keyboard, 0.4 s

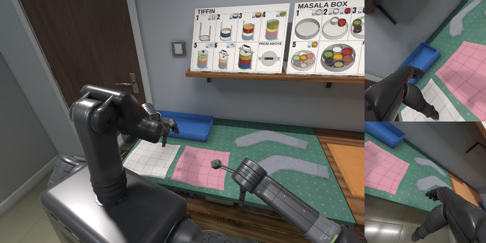R 191 605 440, 0 100 0, 54 0 84, 96, tips 15 -12 123, 21 106 124, 4 106 125, -13 107 122, -28 104 102. L -99 596 757, 0 100 0, -53 0 -85, 96, tips 15 12 123, 21 -106 124, 4 -106 125, -12 -107 122, -28 -104 102. Base. Camera 1509, -4 55 83, 100 7 0

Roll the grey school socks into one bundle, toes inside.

B 34 -122 7.5
